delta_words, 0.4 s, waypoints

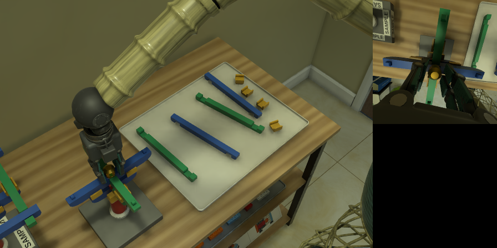R -198 890 581, -1 100 0, 86 1 51, 37. Base. Camera 1147, 0 78 63, 100 0 0

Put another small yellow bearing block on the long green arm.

R up 15 away 1 tipaway 0 B500500500
